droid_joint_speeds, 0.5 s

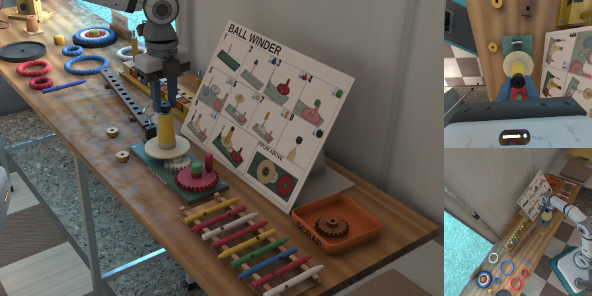R joints -5 17 94 0 70 65, 568 43 151, -1 0 -100, 87 50 0, 28. Torso joints 322. Base. Camera 536 -1147 745, 11 85 -51, 99 -13 0

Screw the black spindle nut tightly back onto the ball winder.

[0.00, 0.01, -0.01, 0.01, 0.01, 2.05, 0.80, 0.000, 0.000, 0.000, 0.000]
